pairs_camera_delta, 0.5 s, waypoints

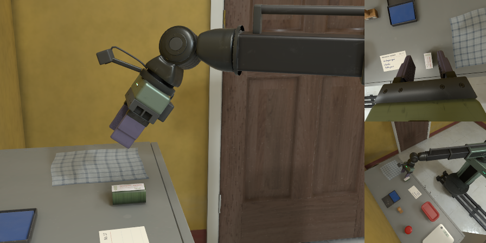R -108 19 843, -58 80 13, -18 -28 94, 52. Base. Camera 396, 0 -96 -28

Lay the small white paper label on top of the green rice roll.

done
